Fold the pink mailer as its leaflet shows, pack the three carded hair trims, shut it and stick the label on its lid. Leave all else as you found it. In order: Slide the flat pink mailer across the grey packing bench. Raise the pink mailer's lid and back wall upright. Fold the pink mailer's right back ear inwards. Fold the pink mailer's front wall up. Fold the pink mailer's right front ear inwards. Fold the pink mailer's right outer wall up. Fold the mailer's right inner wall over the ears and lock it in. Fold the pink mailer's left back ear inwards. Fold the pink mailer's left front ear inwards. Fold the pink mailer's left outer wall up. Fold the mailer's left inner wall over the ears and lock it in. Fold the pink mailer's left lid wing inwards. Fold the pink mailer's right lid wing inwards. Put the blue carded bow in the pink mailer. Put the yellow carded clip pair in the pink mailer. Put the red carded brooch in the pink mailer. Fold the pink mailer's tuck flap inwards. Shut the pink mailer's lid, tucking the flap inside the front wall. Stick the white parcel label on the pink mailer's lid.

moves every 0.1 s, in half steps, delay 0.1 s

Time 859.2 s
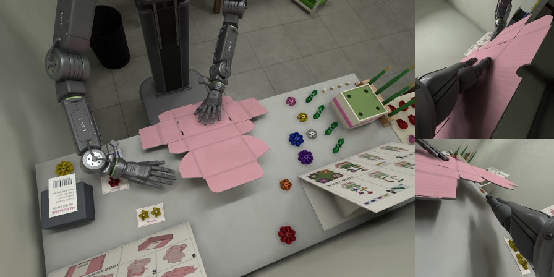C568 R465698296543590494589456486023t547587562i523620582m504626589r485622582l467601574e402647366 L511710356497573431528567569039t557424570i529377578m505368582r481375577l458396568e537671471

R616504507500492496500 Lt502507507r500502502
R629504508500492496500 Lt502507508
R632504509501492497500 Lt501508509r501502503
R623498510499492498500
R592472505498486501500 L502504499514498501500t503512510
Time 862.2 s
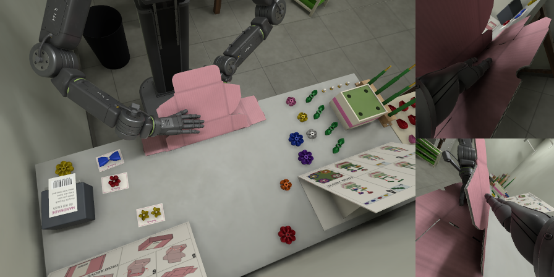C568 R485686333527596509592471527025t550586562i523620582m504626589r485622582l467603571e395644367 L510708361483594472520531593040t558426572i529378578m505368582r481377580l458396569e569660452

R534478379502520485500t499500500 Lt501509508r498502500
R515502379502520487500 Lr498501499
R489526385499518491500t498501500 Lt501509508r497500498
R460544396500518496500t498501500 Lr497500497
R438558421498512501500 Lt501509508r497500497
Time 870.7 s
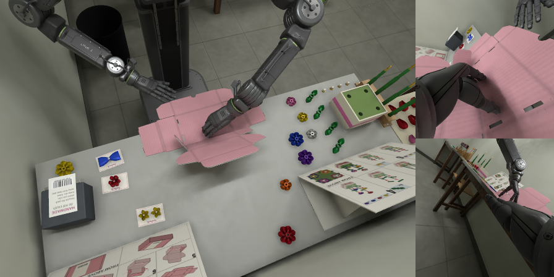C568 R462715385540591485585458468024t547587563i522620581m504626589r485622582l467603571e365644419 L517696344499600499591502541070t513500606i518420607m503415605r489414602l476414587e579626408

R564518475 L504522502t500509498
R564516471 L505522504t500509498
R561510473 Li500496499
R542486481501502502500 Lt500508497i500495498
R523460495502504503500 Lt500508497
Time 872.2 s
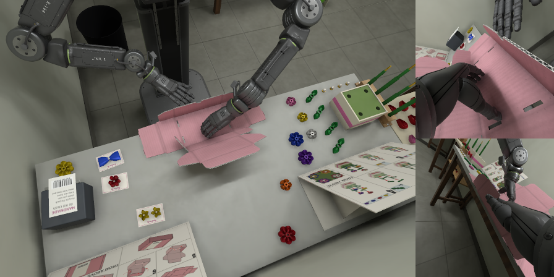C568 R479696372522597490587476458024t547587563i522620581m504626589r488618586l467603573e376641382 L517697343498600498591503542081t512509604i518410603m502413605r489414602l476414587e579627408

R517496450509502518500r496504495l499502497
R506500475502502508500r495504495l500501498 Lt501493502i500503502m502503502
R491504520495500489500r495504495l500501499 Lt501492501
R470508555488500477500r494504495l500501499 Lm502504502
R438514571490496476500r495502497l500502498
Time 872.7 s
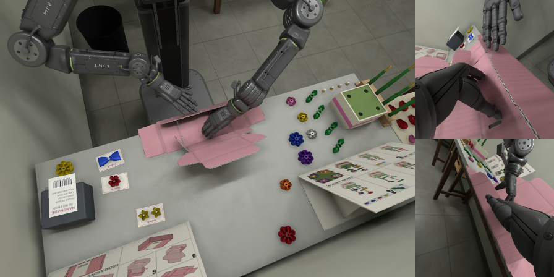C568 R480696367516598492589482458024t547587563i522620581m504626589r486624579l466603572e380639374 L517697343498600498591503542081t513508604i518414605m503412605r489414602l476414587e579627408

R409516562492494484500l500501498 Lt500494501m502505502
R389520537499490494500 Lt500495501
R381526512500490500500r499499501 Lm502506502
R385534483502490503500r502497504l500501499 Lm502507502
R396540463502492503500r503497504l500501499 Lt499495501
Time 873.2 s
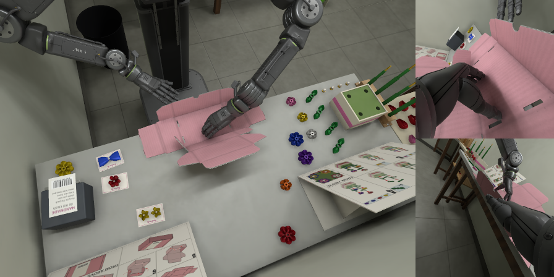C568 R461699376526596489589472463024t547587563i522620581m504626589r482624578l467603572e364630388 L517697343498600498591503542081t513508604i518414605m503412605r489414602l476414587e579627408

R427538446502492503500
R458530439502492503500l499501498 Lm502508502
R486510434501488502500
R501492432501484502500 Lt499494501m502508501
R511482430500478500500l500501499
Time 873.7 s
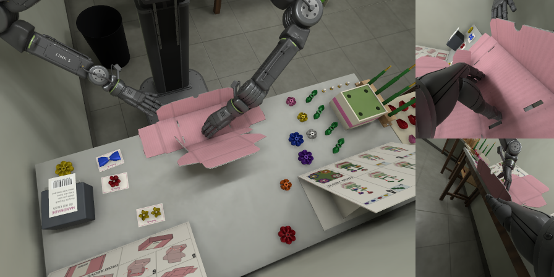C568 R449705365525597492592474469024t547587563i522620581m504626589r485622582l466603572e360623389 L517697343498600498591503542081t513509603i518414605m503413605r489414602l476414587e579627408

R520480429500472500500l500501499 Lm502508501
R528482431500466500500 Lm503509502
R537484433500464500500l500501498
R544486441500460500500
R553488452498458501500e568484424 Lt498494501m502510502
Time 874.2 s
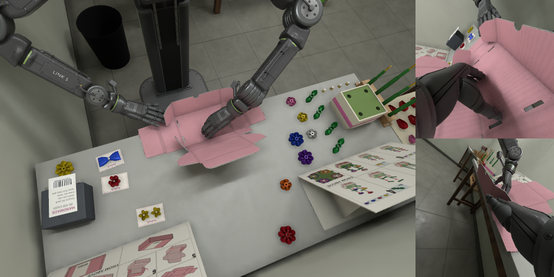C568 R454702351527596498596473490024t547587563i522620581m505626590r485621582l466604571e368616372 L517697343498600498591503542081t513509603i518414605m503413605r489414602l476414587e579627408

R561492470499462503500m499504495l500501499e567490433
R564496487499470503500m499504494l500501499
R548498499m499504494 Lm502511502
R529498501m500503496l500501498
R511500503500498500500m500500499 Lt497494501
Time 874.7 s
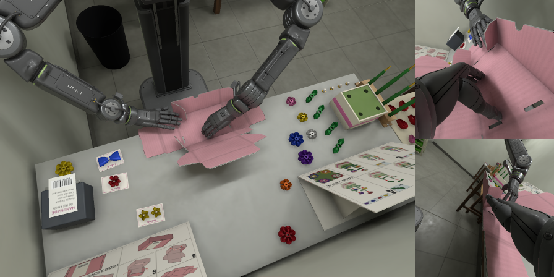C568 R465700346526597503596474512024t547587563i522620582m504627588r485622582l467604571e382614358 L517697343498600498591503542081t513509603i518414605m503413605r489414602l476414587e579627408

Ri501501499
Rl500501499 Lm502512502
Rm500504496
Rm500504495
Ri502500500l499501498
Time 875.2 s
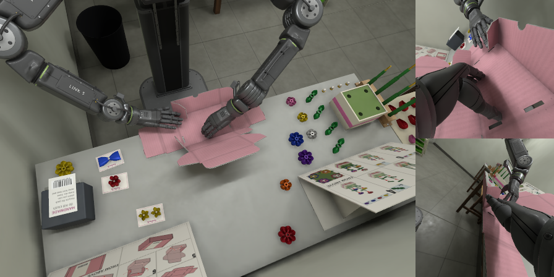C568 R465700346526597503596474512024t547587563i522621581m504627589r485622582l467604571e382614358 L517697343498600498591503542081t513509603i518414605m503413605r489414602l476414587e579627408

R487498506500506500500 Lm503512503
R464498515500518496500m500500499 Lt497493501m503513503
R442496524500530493500i501500499l500501499
R431496528499536491500m500500499l500501499 Lm502513502
R436498529499538491500i501500500m500504495 Lt496494501
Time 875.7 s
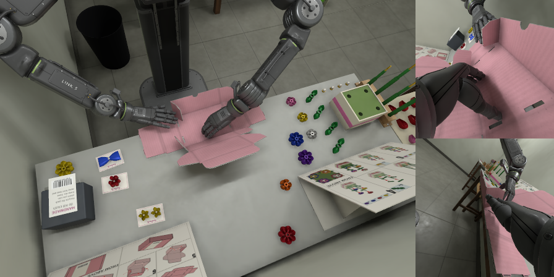C568 R460700349529596501596471502023t547587563i523621581m504625591r485622582l466603572e376615363 L517697343497600498591503542081t513509603i518414605m504413606r489414602l476414587e579627408

R456502531498534492500i500500501l500501498
R474506534499532494500i499500501
R487508536499530494500i499499501 Lm503513501
R490510537499528494500l500501499 L504520507
R490510537497528495500l500501499 Lm503513501
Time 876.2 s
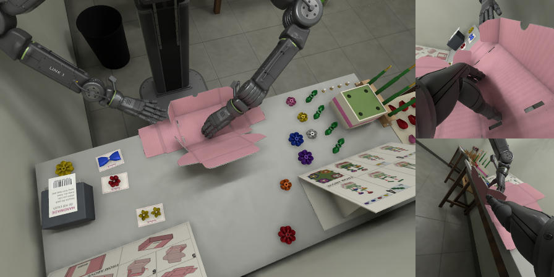C568 R452701356534594492591465477023t547587563i523619583m504626589r485622582l467603572e362621384 L516697343497600498591503542081t513509603i518414605m503414605r489414602l476414587e579627408

R490508537497528495500
R488510542496534493500i500499500l500501498
R487514548495540491500 Lt496493501
R486520550495546491500i500503496
R490526548495550491500l499501499
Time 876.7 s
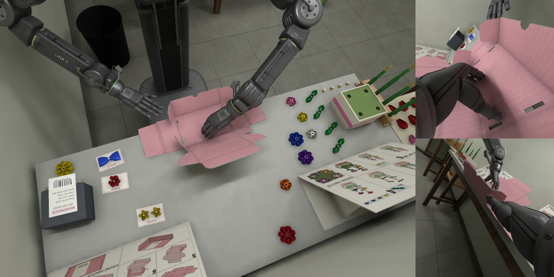C568 R450703363536592482582460459022t547587563i522616587m504626589r485622582l467603572e359631404 L517697343498600498591503542081t513509603i518414605m503414605r489414602l476414587e579627408

R503538540493550492500 Lm502513502
R517550532493550492500
R531558524491548494500l500501498
R540562516493546492500i500499500 Lm501510502
R546556498494540494500i500502497 Lm501509502
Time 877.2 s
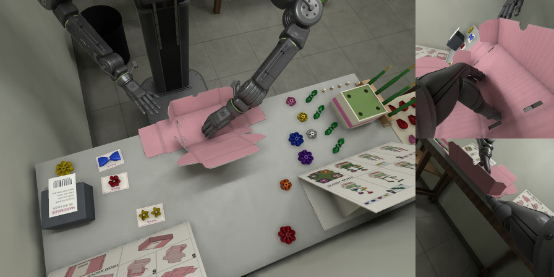C568 R451711370532588466561453436023t547587563i522618584m504626589r485622582l466604571e373648442 L517697343498600498591503542080t512508603i518414605m504417605r489414602l476414587e579627408

R550546479495532496500l500501499
R546530456l500501499 Lt498494501m501508502
R537514445
R516486448500500500500l500501499
R493462462503494501500 Lm501508502
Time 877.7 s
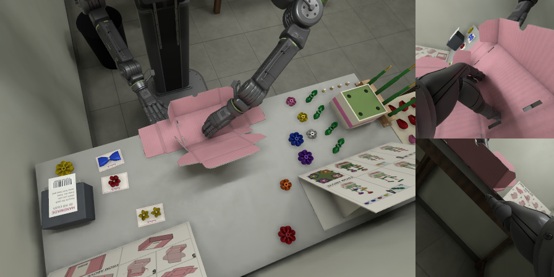C568 R460719364527587458548450428023t547587563i522618585m504626589r485622582l467604571e397659453 L517697343498600498591503542080t512508603i518414605m504416605r489414602l476414587e579627408

R478444471505486504500 Lm500507502
R474440476509476506500 Lt498495501
R478442476511466510500 Lm500506501
R483444475511460510500 Lt499495501
R490448476511458510500i500505493m500503496
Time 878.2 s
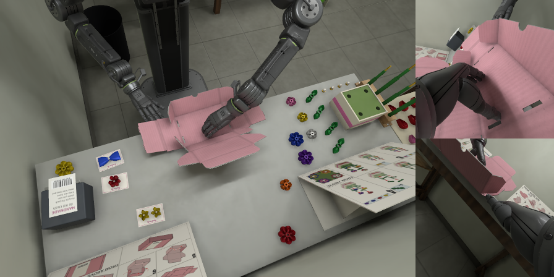C568 R456708359529590467560456433021t547587563i523615588m504626589r485622582l466605570e380655438 L517697344498600498591503542080t511508603i518414605m504416605r489414602l476414587e579627408

R498454478510456508500i500507491 Lm501505502
R506460480509456506500i500507491 Lt500494501m500504502
R510466482507454508500i501507491
R516470483504454507500i501507490 Lm500503502
R521474485503456505500i502507490 Lm500503502
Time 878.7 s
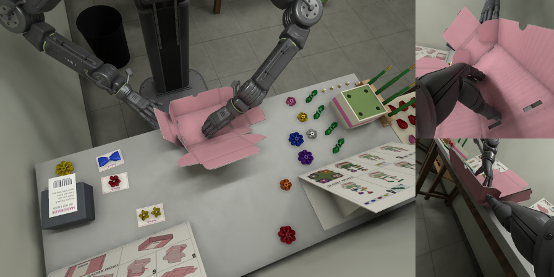C568 R457700355531593482581464454022t547587563i520617586m504626589r485622582l466605570e363639405 L517697343498600498591503542080t512508603i518414605m504416605r489414602l476414587e579627408

R525480487502460503500i503506490 Lm500503502
R528486488503462501500i504505491 Lm500502502
R523490491502468499500i504504492 Lt500495501
R514494492500480500500i504503493
Ri504501496 Lm499501502
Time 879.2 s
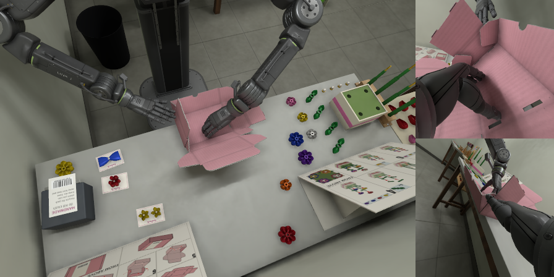C568 R462696353534594492591465477024t547587563i521621581m504626589r485622582l466605570e366624380 L517697343498600498591503542080t512508604i518414605m504416605r489414602l476414587e579627408

Ri504502494
Ri503501496
Ri504502496 Lm499500502
hold
Ri503502499 Lt501495501m499499502
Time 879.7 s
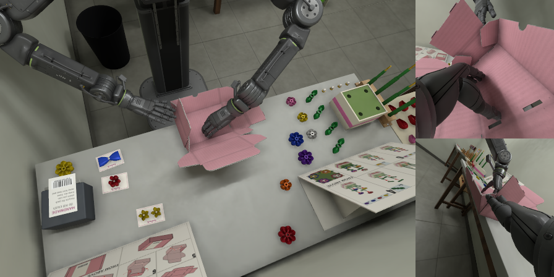C568 R462696352533594492591466479025t547587563i523622576m504627589r485622582l466605570e367622376 L517697343498600498591503541080t512508603i518414605m504416605r489414602l476414587e579627408

hold
Ri503501500
R502500503500502500500i503500500 Lm499498501
R494504506500512500500i503500501
R485506509500522500500
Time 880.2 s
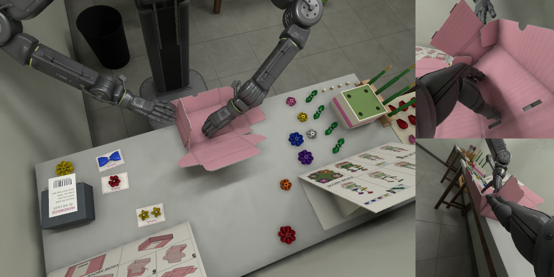C568 R462696353534594492591465477025t547587563i523623577m504627589r485622582l466605570e366623378 L517697343498600498591503541080t512507604i518414605m504416605r489414602l476414587e579627408

R477510512500530500500i502500501 Lm499497501
R467512511499536503500i501499502
R443516514i501498503
R412520516499510503500i500498503 Lt502496501
R402516520504496495500i500499501m500500499 Lm498497501
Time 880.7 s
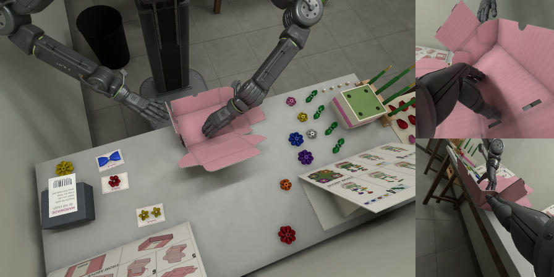C568 R455698355532594486585466460025t547587563i524622579m504627589r485622582l466605570e362630393 L517697344498600498591503541080t512507604i518414605m504415605r489414602l476414587e579627408

R413512518510494485500i499499502
R442502512518502475500i498499501 Lm498496501
R466496506524508469500m500504495
R486492504526514466500i499499501m500504495e497498507 Lt503496501
R497490502528516465500e500512512
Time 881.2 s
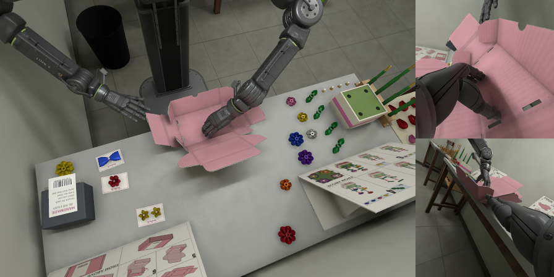C568 R441699358547588496578457455024t547587563i523620581m504626590r485622582l466605570e356619395 L517697344498600498591503541080t512507604i518414605m503415605r489414602l476414587e579627408

R501490502528518465500e501516513 Lm499495501
R502490499528518465500m500503496e502516511
R502490499528518465500e503518510
R503490501526516466500
R504492502526516466500 Lt503496501m499494501
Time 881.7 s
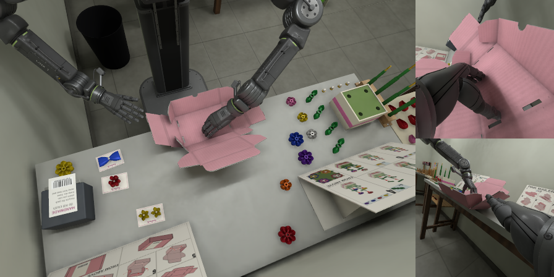C568 R441696359566575504561450438024t547587563i523620581m504626589r485622582l466605570e357622397 L517697344498600498591503541080t512507604i518414605m503415605r489414602l476414587e579627408

R504492502526516466500
R503492501528518465500 Lt504496501
R504490500528518465500
R504492500526518466500 Lm498494500
R505492501526518466500 Lm498493500
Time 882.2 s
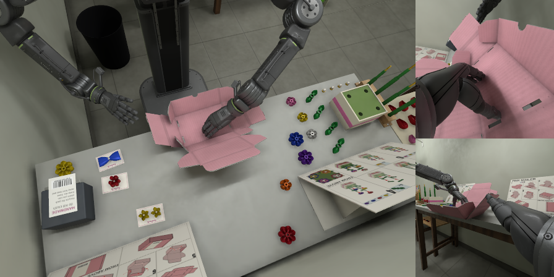C568 R442693359584554508539450422024t547587563i523620581m504626589r485622582l466605570e358626400 L517697344498600498591503541080t512507604i518414605m504415605r489414602l476414587e579627408

R504492502526518466500
R505492504528516465500
R505492504528516465500
R504492502528516465500
R504492502526518466500 Lt504497501m498493500
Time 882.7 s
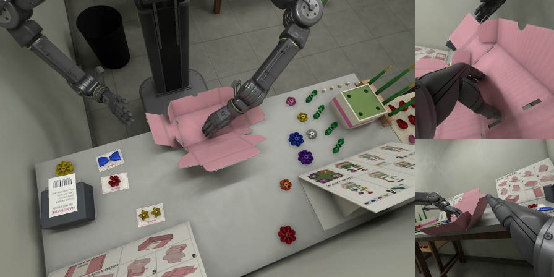C568 R443691360596527504515461409024t547587563i523620581m504626589r485622582l466605570e360633404 L517697344498600498591503541080t512506604i518414605m504415605r489414602l476414587e579627408

R507492503526518466500
R507492503526518466500
R507492503526518466500 Lt505497501
R507492503526518466500 Lm498492500
R507492503528518465500
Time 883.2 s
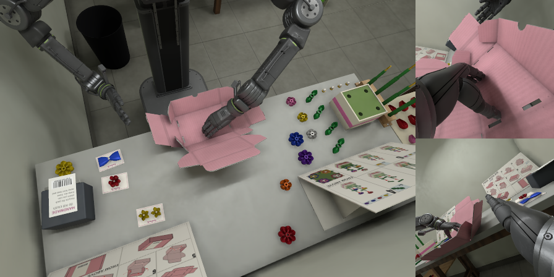C568 R445688361600503494495478403024t547587563i523620581m504626589r485622582l466605570e362638409 L517697344498600498591502541079t512506604i518414605m503415605r489414602l476414587e579627408

R508490505528516465500
R508490505526516466500
R507492503518512472500
R503496501511508484500
R502500499
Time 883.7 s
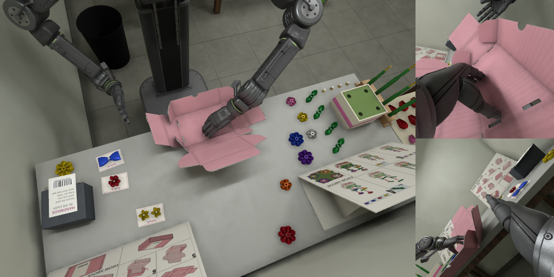C568 R446685361597483483482495402024t547587563i523620581m504626589r485622582l466605570e364642413 L517697344498600498591502541079t512506604i518414605m503415605r489414602l476414587e579627408

Lm498492500
hold
Lt505497500
hold
hold
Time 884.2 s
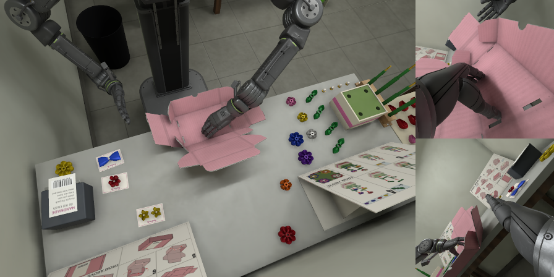C568 R446686361597482482481497402024t547587563i523620581m504626589r485622582l466605570e365643414 L517697343499600498591502541081t513507604i518414605m503410605r489414602l476414587e579627408

Rt504497501i499498502m500502497 Lm499498501
Rt517480512i498490510m500497502r501497503 Lm499499501
Rt516455528i497482516m500483511r502489510l502497504 Lm499500501
Rt495432538i496474519m500470514r503481515l505491510 Lm499501501
Rt457421531i497481512m500469511r503475516l508486514 Lm500502501
Rt451440517i498485508r503483510l507489510 Lm500503501
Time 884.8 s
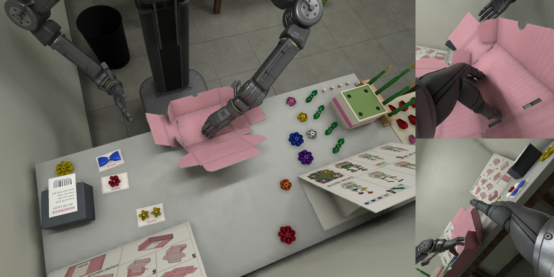C568 R446685361597482482481497402052t560538594i519600599m504604603r487608594l470600576e365643414 L517697343499600498591502541081t513506603i518414605m503410605r489414602l476414587e579627408

Rt466465503m500491501r502486506 Lm500504501
Rt486485498l503496503 Lm500505501
Rt493495498
Rt495498499e501502509 Lm500506502
Re504506521 Lm500507502
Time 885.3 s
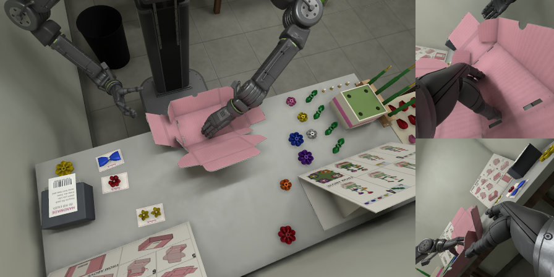C568 R446686361597482482481497402081t516490604i518590604m504590605r490591602l476589585e365643414 L517697343499600498591502541081t513507603i518414605m503410604r489414602l476414587e579627408

Re505510532
Lm500508502
Lm500509502
Lt504495501
R502500499 Li500500499m501510502
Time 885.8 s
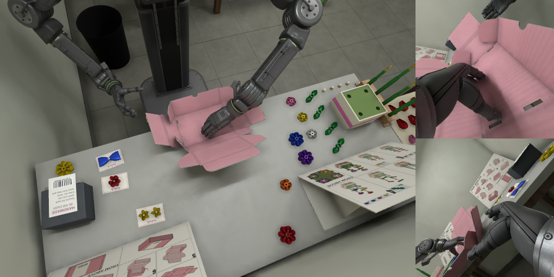C568 R446686361597482482481497402081t513490603i518590604m504590605r490590602l477588585e365644418 L517697343498600498591502541081t513508603i518414605m503411605r489414602l476414587e579627408

L501520506502500499500
Lm501511502
hold
R510502494t500502501i500498501m500498501r500498500l500498501 Lt503494501i500500501m501512502
R532506480498500501500 Li500500501
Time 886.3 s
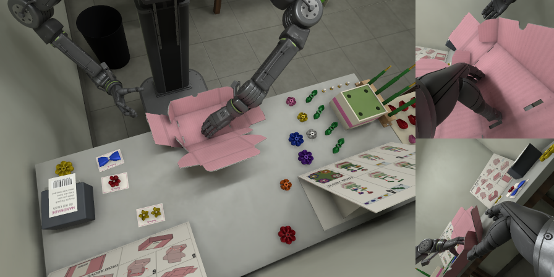C568 R446686361597482482481497402081t513490603i518590604m504590605r490590602l477588585e365644418 L517697343498600498591502541081t513509603i518414605m503411605r489414602l476414587e579627408

R554510465496500500500t500504501i500496501m500496500r500496500l500497502 Lm501513502
R568514454494500501500t500507502i500499500m500499500 L503520505
R571512452492500502500t500503501i500499501r500499500l500501500 Lm501514502
R568510459487502506500t500503501i500498501m500499500r500498500l500498501 Lm501515502
R560504468479502508500t500511502i500493502m500496500
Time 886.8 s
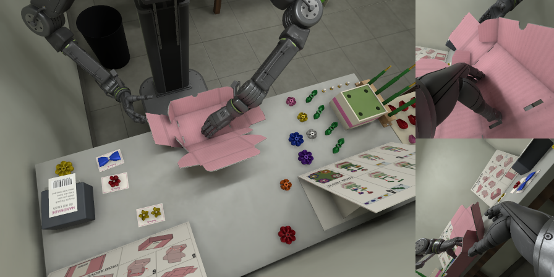C568 R455687354597481483481494402079t513495605i518587605m504587605r490586602l477585587e372652416 L517697343498600498591502541081t513509603i518414605m503411605r489414602l476414587e579627408

R546496484468504510500t500520502i500488502m500494500 Lt502494502m501516502
R535488495461506512500t500497499i500501499m500499500l500501499
R528484504457510514500 Lm501516502
R527484509458512519500t500484497i500509498m500504500r500502500l499504498 Lt502494501i500500499m501516502
R531484512465518523500l499504498 Lt501494501m501517502
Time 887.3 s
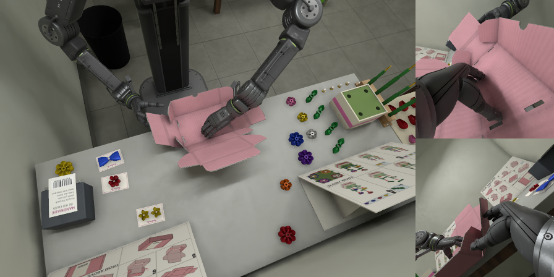C568 R465687351597484483479471407070t513500606i518582606m504584605r490585602l477582589e381659414 L517697343498600498591503541081t513509603i518415605m503412605r489414602l476414587e579627408

R534484514471524529500t500495499i500504500m500504500r500504500l499505498
R536484513476528531500
R536484509478528532500t500499500i501500500m499500500r500501500l500501499
R537482499482524532500t500501500i500499500r500499500 Li500497499m501518502
R538480489484520531500m500501500r500497500l500499501 Li500496498m501519501
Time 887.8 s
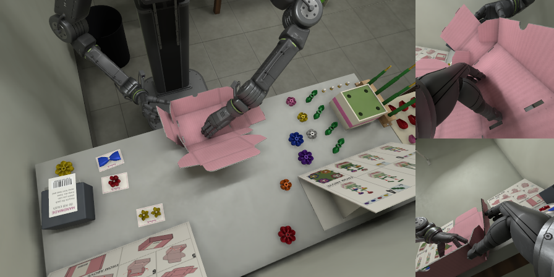C568 R472684353595499469473447419081t513491604i517587605m504588605r490588602l476586587e386662422 L517697343498600498591503541081t513509603i518417606m503412605r489414602l476414587e579627408

R540478481486516532500t500509502i500499500m500499500r500495500l500497502 Li500496498
R537478480487512533500t500511502i500499500r500495500 Lt501494501i500496498m501519501
R533482485488504538500m500498500l500497502 Li500496498
R529486490487498541500i500501500m500498500r500498500 Li501495497
R524490497488492545500t501506501l500499501 Li500497499
